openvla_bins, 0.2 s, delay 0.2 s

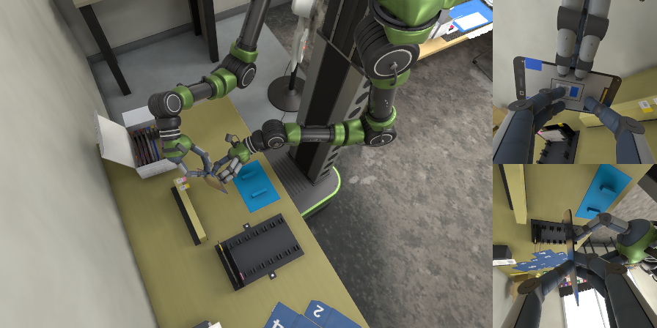R -130 23 1014, 64 62 45, 58 -78 24, 0, tips 0 -8 144, 12 6 146, -12 6 146. L -99 43 1050, -67 69 -26, -54 -21 82, 27, tips 0 22 145, 12 -22 147, -12 -21 147. Base. Camera 1963, 0 -46 -89

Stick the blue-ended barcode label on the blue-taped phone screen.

126 130 127 128 128 128 0 128 128 128 128 128 128 128 128 128 129 126 128 128 128 128 54 128 128 128 128 128 128 128 128 128 128 128 128
